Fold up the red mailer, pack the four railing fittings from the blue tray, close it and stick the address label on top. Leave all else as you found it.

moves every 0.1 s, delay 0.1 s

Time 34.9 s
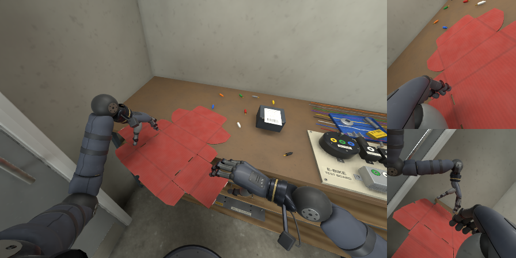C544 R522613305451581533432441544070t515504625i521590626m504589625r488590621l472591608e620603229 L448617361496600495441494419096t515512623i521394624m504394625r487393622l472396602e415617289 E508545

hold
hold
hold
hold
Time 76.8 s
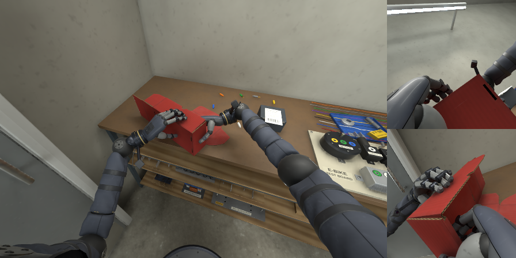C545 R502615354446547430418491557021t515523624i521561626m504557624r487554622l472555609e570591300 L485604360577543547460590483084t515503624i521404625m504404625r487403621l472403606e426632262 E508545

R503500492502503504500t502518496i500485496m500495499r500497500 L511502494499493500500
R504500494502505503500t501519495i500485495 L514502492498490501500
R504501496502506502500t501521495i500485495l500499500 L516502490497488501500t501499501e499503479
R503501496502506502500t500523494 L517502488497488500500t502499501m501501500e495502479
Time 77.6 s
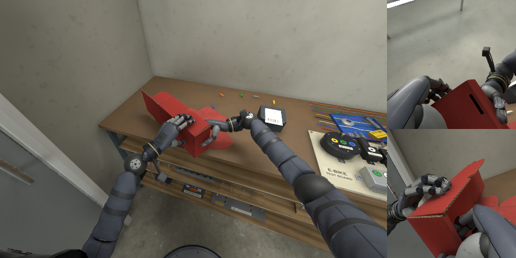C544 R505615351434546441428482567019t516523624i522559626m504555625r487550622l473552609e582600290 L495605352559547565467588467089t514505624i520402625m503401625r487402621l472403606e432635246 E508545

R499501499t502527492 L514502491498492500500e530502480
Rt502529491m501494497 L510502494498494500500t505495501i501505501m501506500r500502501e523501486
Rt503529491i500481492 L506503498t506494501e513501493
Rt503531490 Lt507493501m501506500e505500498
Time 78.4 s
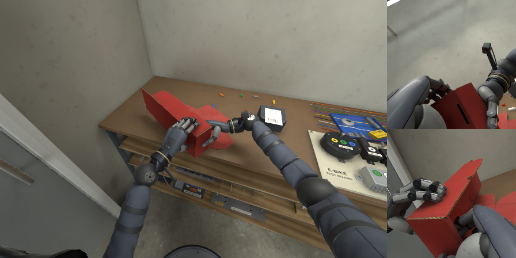C545 R505616351433546442429481568018t515523624i521558626m504555625r487550622l473552609e582601289 L499605349551548571471588462087t512505623i521404625m504403625r487403622l472403606e442635239 E508545

Rt503536487i499478490m500493496 Lt509491502
Lt509491502
Lt509491502m500506500
Lt510491502i500503500r500500499
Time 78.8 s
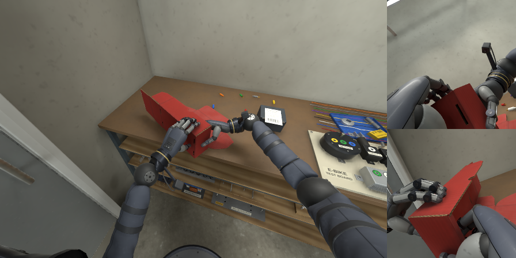C545 R505615351433546442429481567014t515526624i516556625m504553624r487550622l473552609e582601289 L499605349551548571471588461085t513504624i521404626m505404625r487404622l472403606e442635239 E508545

Lr500499500
Rt503529489m501494497
Rt504529489i503482493m501493498r500499500l500499500 Lt510492501
Ri502480492m501492498r500497500l500497500 Lt509492501m500503501
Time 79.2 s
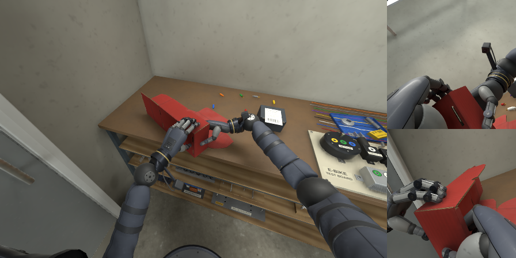C545 R505616351433546442429481567003t514532622i517552624m504550622r487550622l473552609e582601289 L499605349551549571471587461083t515503625i521405625m504405625r487403622l472403606e442635239 E508545

R498500499500501501500t503523492i502483493m500493498 Li500502500m500502501
R497501497499504502500t502517495i501486495m500496499 Li500501500
R496501495497507503500t500513497i499490496m499498499l500499500
R495501492497508504500t499510498i497492497m500499500 Lt507492501m500502500
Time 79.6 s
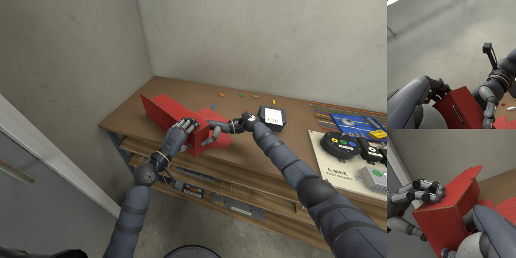C545 R506616351430545445432481571004t516531623i523551625m505549624r487547622l473550609e584603286 L499605349551549571471587461083t516503624i521405625m504405626r487403622l472403606e442635239 E508545

R493501490497508505500t499508499i497493497 Lm500501500
R492501490497506504500t500506499i499494498m501500500
R493501492498504503500t501505499i500495498 Li500500501
Rt502505499i500496498 Lt506492501m500501500
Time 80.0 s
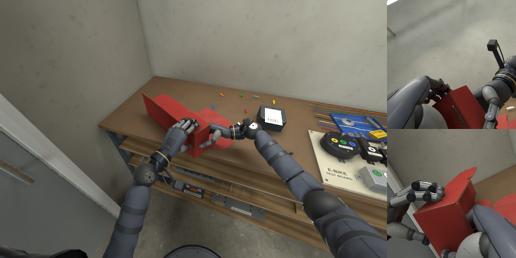C545 R504616348422539450441481578005t514529624i521551625m505550624r487548622l472549609e587608281 L499605349552549570470587461084t516503624i521405625m504405625r487403622l472403606e442635239 E508545

Rt502504499m499500500 Lm500501500
Lt505492501m500501500
Ri499497499 Lm500501500
R497500498t502504499
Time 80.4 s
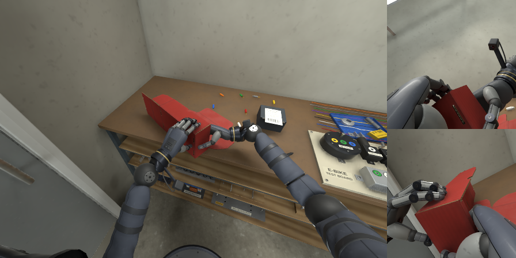C545 R504616348421538451442481579006t514529624i521550625m504550624r487548622l472549609e587608280 L499605349552549570470587461084t517502624i521403626m505404625r487403622l472403606e442635239 E508545

R495500496m500501500 L503500503t504493501m499501500e498500504
R493500495 L504500503e496500505
R493501495 L505500503t503493501i500501500e496500506
R492501494 L506500504t503493501e497500507
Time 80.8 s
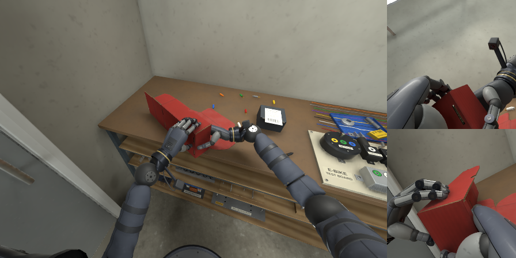C545 R503616347421538452442481579007t515528624i520550625m504551624r487547622l472549609e587608280 L499605349552549570470587461084t516503624i521404626m504404625r487403622l472403606e440635240 E508545

R492501492 L506501505i500501499e497500507
R491501492 L506501506t504490502e497500507
Lm500499500e497500506
Lt505487502i499500500
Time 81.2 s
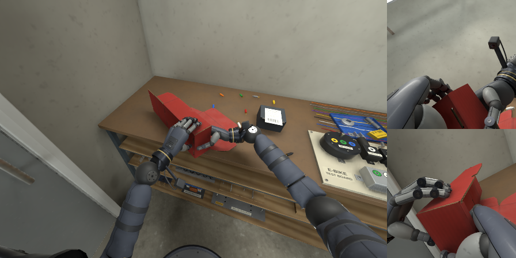C544 R502616347421538452443481580007t515528624i520550625m504551624r487547622l472549609e587609279 L500605350551550570470587460088t514507623i521405625m504404625r487403622l472403606e440635241 E508545

Lt505485503i500499501
Lt505484503
Lt506484503
Lt506483503
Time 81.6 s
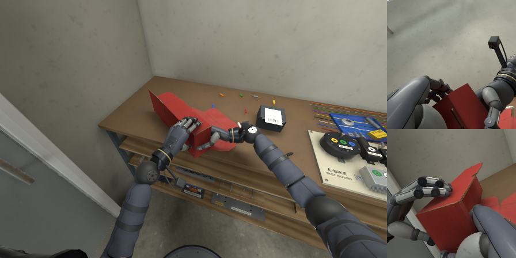C544 R502616347421538452443481580007t515528624i520550625m504551624r487547622l472549609e587609279 L500605350551551569469586459089t514507624i521403626m504403625r487403622l472403606e441635241 E508545

R493500495t501510498i500496499m500498500 L500501504t506482503
R497500497500499500500t502521494i500490496m500496499 L482495502t506481503e462497507
R500500500500500500500t503532488i499483492m501493497 L464489500502500498500t505482502e439492509
Rt503531487i499480490m501493496 L455485499501499499500e442489505
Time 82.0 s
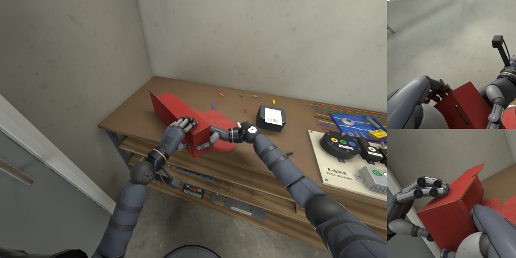C545 R502616346421537452443481580004t516532624i521551626m504549624r487548622l472549609e587609279 L492603350551550570470587460073t520491626i521403626m504403625r487403622l472403606e427634243 E508545

R498499500t503532486i497477489m501490495r501495497 L454485499498499501500t497506499e458489501
R491498496501500500500t502527490i498479491m500490496 L456485502494498503500t495513499e473491505
R489497494503499499500t501522492i498481492m500492497r501496498 L458485507491496505500t496513498e481493512
R499492497507496496500i498482492r501498499 L458485511489495507500e484493521
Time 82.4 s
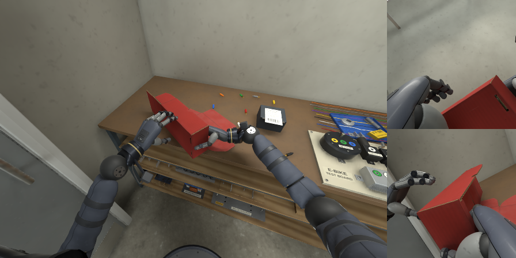C545 R499616345421539452442480579003t516530624i521550625m502547624r488545621l472549609e587609279 L473597351547558567468582452082t516500625i521403626m504403625r487403622l472403606e414630246 E508545

R511488503511494494500t501526490m502495497 L458485513488495508500t499498499i500504500m500506500r500505500l501503501e481490528
R518490506514493492500t501530488i497481491m502494496r500501501 L460486513487494508500t499489500i500510500m500512500r500511500l501508503e476485533
R521495507515493492500t501533486i497479490r500499499 L460486514486494509500t499488500i500510499m500512500r500511500e472480534
R521497507515492492500t501534485i497478489m501493496r500498499 L459485514486494509500t500488500i500509499m500512500r500511500l500511502e470475534
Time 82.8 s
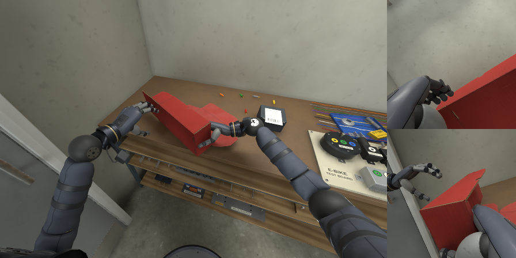C545 R506613347431556454433473569003t517530624i521550626m505547624r488545621l472549609e590603283 L455591356534575557463566435065t515493625i521412626m504414625r487413622l473409608e404624259 E508545

R520498506515492492500 L464487512488495507500t500497500i500509500m500505500r500505500l500507501e473475529
R520499506515492492500 L479493506493497504500t500497500i500506500m500505500r500505500l500505500e485485516
R521499506515492492500 Lt500497500i500504500r500503500l500503500
R521499506516493492500 Lr500503500
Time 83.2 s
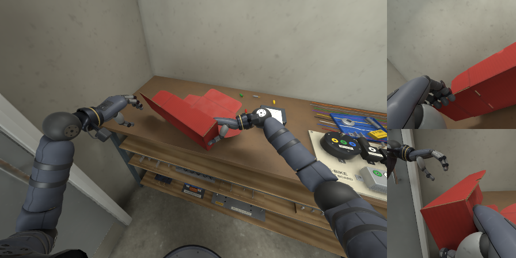C545 R515613350444573461422468554003t517531624i521550626m505547625r488544620l472549609e593598286 L444588359526583550462556426052t515487624i521421625m504421625r487420622l473417609e397617267 E508545

R520501506516493492500 Lt500496500i500503500m500502500
R518503507515492492500 Lt500501500i500501500m500501500
R518504507515492492500 L500500500t500499500
R519504506515493492500 Lm500499500
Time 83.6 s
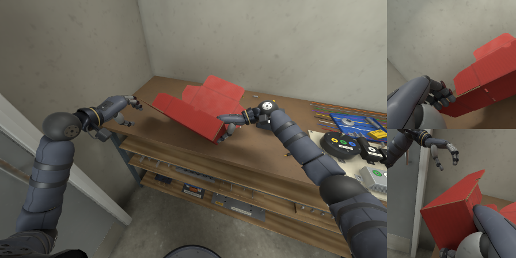C545 R524615353457586473413468537003t517531624i521550626m505547625r488544620l472549609e595594288 L445588359526583550462556426048t515485624i521422625m504422625r488421622l473419609e397617267 E508545

R519504506515493492500 Lt500499500
R519504506515492492500t500534485e508490501
R518505506515492492500
R519505507515493492500
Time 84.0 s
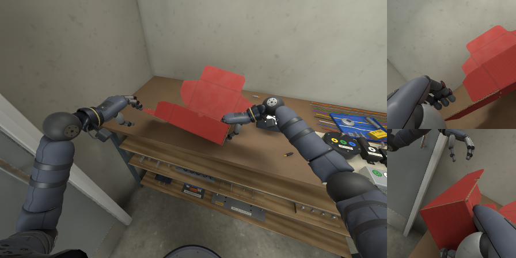C545 R533617357471595490406473520003t517531624i521550626m505547625r488545620l472549609e598590288 L445588359526583550462556426048t515484624i521422625m504421625r488421622l473419609e397617267 E508545

R518505506515493492500 L500500500
R517505505515493492500
R517506504515492492500
R516507504515492492500
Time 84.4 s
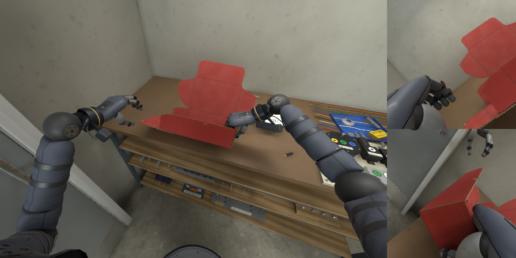C545 R541620360483598509402483504003t517531624i521550625m506548625r488545621l472549609e601589286 L445588359526583550462556426048t515484624i521422625m504421625r488421622l473419609e397617267 E508545

R516508504515493492500
R516508504514493493500t500533486m499491495r501497499
R515509504513493493500
R512513503510495495500
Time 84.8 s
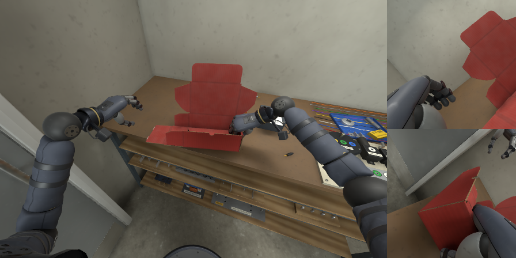C545 R548623362493596528401495491003t516531624i521550625m502547625r488546621l472549609e604589283 L445588359526583550462556426048t515484624i521422625m504421625r488421622l473419609e397617267 E508545

R507516501507497497500
R505518501505498498500
R503517501
R502510500501499499500
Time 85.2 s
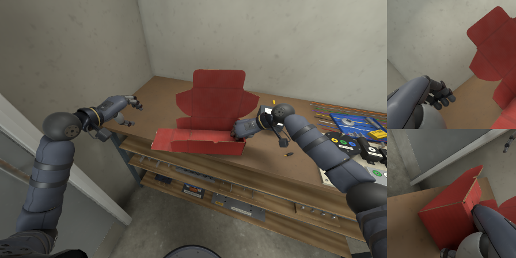C545 R551631363495594535401500487003t516531624i521550625m502547625r488545621l472549609e605592281 L445588359526583550462556426048t515484624i521422625m504421625r488421622l473419609e397617267 E508545

hold
hold
Rt500534485i498477488
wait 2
L501500500
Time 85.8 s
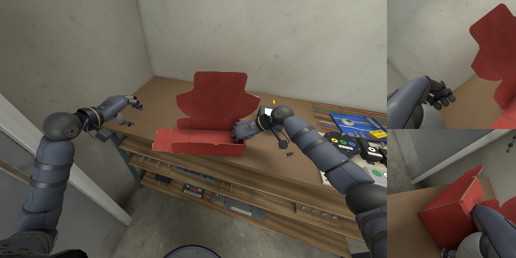C544 R551631363495593536401500487002t515531624i520550625m502547624r488545621l472549609e605592281 L445588359526583550462556426048t515484624i521422625m504421625r488421622l473419609e397617267 E508545

L502500500
hold
hold
R500502500497501500500t499531488i498480490
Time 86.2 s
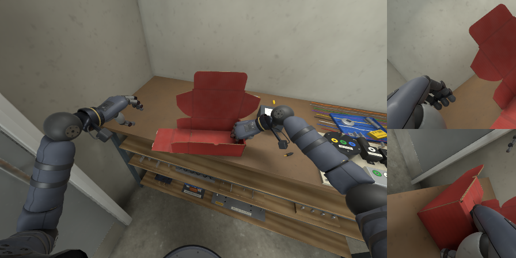C545 R551631363495593536401500487002t515531624i520550625m502547624r488545621l472549609e605592281 L445588359526583550462556426048t515484624i521422625m504421625r488421622l473419609e397617267 E508545

R499502500495503499500t499514496i499491496m501497498r500499499
R499502501493504498500t500499500i500501500m500501500r500501500
R498501501491504498500t500499499i500502500m500502500r500502500l500502500
R498501501489505499500t500498499i500503500m500503500r500503500l500504500
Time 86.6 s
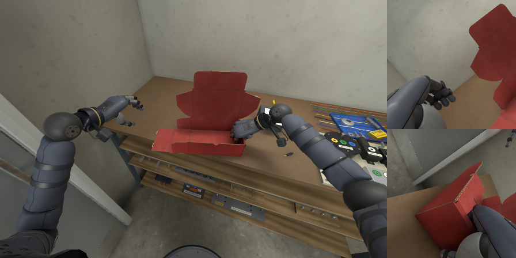C545 R551631364499596527400501491007t515528624i520551625m502548624r488546621l473549609e603591283 L445588359526583550462556426048t515484624i521422625m504421625r488421622l473419609e397617267 E508545

R498500501489505499500t500498500i500504500m499504500r500504500l500505500
R498499501490505498500t500493500i500510499m499512500r500515501l499512500
R497499502491505498500t500487500i500524499m499523502r498525502l499519500
R498499502491505498500t500483500i500522500m500525501r499527501l500524501 L500500500
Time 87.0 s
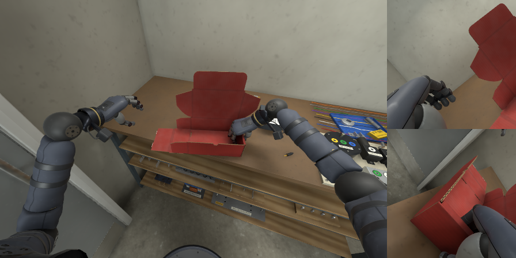C545 R550631363502599512400502499026t515521624i520562625m501561625r487561622l472562609e599588288 L445588359526583550462556426048t515484624i521422625m504421625r488421622l473419609e397617267 E508545

R498499501491504498500t500490500i500518501m501512500r499517500l500517500
R498499501492503498500t500498500m502509499r501509499l501511499
R499499501494503499500t500503500i501503500m502504500
R500502500
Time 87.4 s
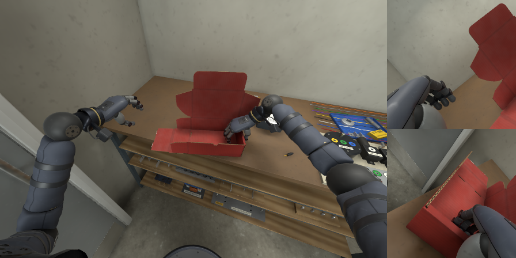C545 R549631363505600500400505504051t515513624i521580625m503578625r487579622l473581609e595586292 L445588359526583550462556426048t515484624i521422625m504421625r488421622l473419609e397617267 E508545

R500504500l500501500
R500506500
R500508500
Rm500502500
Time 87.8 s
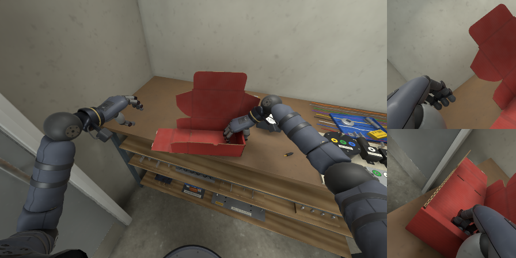C544 R549631364504600500400504504049t515514624i521578625m504578625r487580622l473582609e595587292 L445588359526583550462556426048t515484624i521422625m504421625r488421622l473419609e397617267 E508545

Ri499501501
Ri499502501m501503501
hold
L502503504
Ri499503501m500502501 L511516515498502501500
